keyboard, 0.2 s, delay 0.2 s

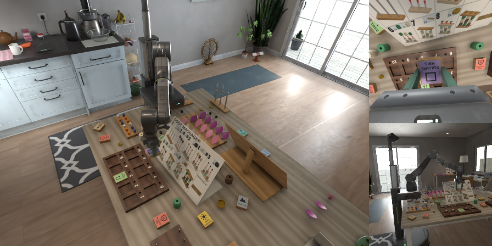R -145 831 742, 0 100 1, 48 0 -88, 53. Base. Camera 1042, 2 65 76, 100 -3 0

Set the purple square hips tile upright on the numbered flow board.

> a17 f48 s16 q1 x11
